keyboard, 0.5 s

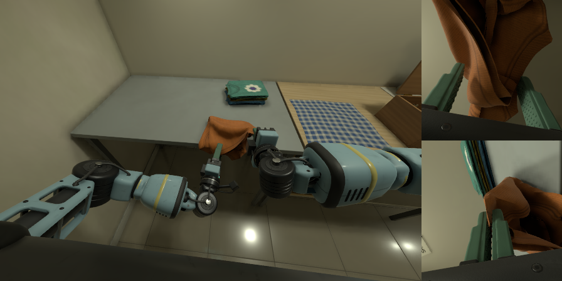R 157 349 342, 7 31 95, -3 95 -31, 4. L 35 459 341, 26 -4 96, 1 100 4, 64. Base. Head 6 49. Camera 1254, 0 75 66, 100 0 0

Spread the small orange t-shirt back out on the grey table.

R> x1 L> d2 r5
